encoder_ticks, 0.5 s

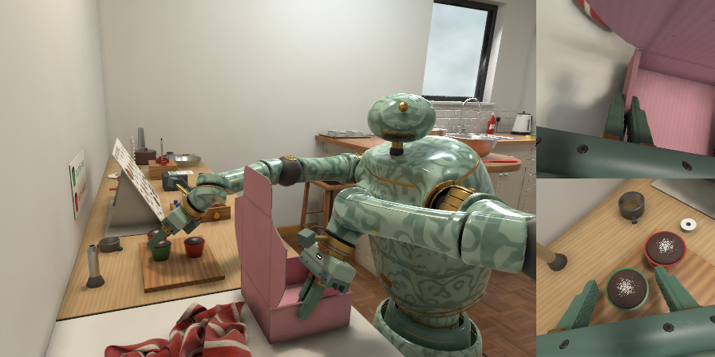R joints 116 -12 -103 29 -142 85 49, 821 -49 73, 63 -31 -71, -43 -90 1, 73. L joints 140 70 -114 132 -135 91 46, 538 305 58, 46 7 -89, 15 -99 0, 6. Torso joints 114. Base. Camera 736 854 448, -22 -95 -23, -98 21 3
3372,1910,871,2376,428,3011,2604,73,3637,2839,748,3551,515,3083,2574,6,114,0,0,2048

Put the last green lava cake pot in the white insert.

3351,1911,867,2377,421,2992,2627,65,3638,2839,748,3551,515,3083,2574,6,114,0,0,2048
